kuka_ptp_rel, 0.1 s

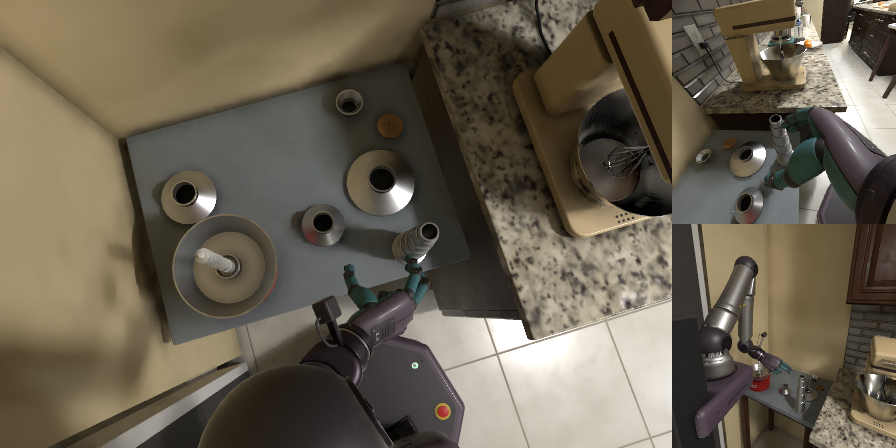R joints 1 40 4 142 74 -58 60, 363 -155 1043, 62 -30 -72, -43 -90 0, 78, tips 15 0 125, 24 93 125, 6 94 125, -10 40 66, -21 39 60. Torso joints 851. Base. Camera 345 -60 1803, 15 -9 -98, -52 -85 0

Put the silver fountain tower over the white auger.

PTP_REL {A1 2.46, A2 2.70, A3 -1.98, A4 -0.37, A5 -4.58, A6 -0.17, A7 2.65}
GRIP(78.8)
